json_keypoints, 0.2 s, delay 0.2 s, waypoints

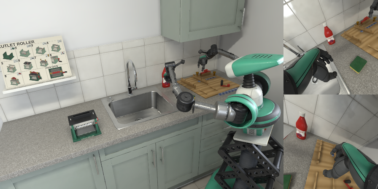R 499 -311 1136, 15 9 -98, 73 -68 5, 40, tips 15 9 125, 16 84 126, 6 43 74, -10 40 66, -22 39 60. L 586 -7 1110, -19 -23 -95, -79 61 1, 37, tips 15 -21 125, 21 -73 125, 4 -72 126, -13 -73 122, -27 -75 109. Base. Camera -147 1308 1805, 56 -69 -47, -80 -60 -7
{"right": {"points": [480.9, -321.1, 1254.1, 477.5, -290.4, 1134.4, 521.3, -331.3, 1137.6], "thumb": [15.3, 8.9, 124.7], "index": [15.5, 84.5, 125.6], "middle": [5.9, 43.4, 74.2], "ring": [-10.0, 40.1, 66.0], "little": [-21.7, 38.9, 59.9]}, "left": {"points": [609.3, 20.6, 1224.1, 564.1, 10.0, 1109.9, 608.8, -24.7, 1109.5], "thumb": [15.2, -21.0, 124.8], "index": [21.4, -72.8, 125.4], "middle": [3.7, -72.4, 125.8], "ring": [-12.9, -72.8, 121.7], "little": [-27.1, -75.1, 109.3]}, "base": [0.0, 0.0, 0.000]}

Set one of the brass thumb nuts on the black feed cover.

{"right": {"points": [481.1, -318.8, 1254.2, 478.1, -288.1, 1134.4, 522.2, -329.2, 1138.0], "thumb": [15.4, 8.6, 124.7], "index": [15.5, 84.7, 125.6], "middle": [6.0, 43.2, 74.3], "ring": [-10.1, 40.3, 65.3], "little": [-21.5, 38.9, 60.0]}, "left": {"points": [609.1, 22.1, 1224.2, 564.0, 11.3, 1110.0, 608.6, -23.5, 1109.6], "thumb": [15.1, -20.6, 124.8], "ring": [-12.8, -71.9, 121.7], "little": [-27.2, -75.2, 109.3]}, "base": [-22.2, -41.9, -0.007]}
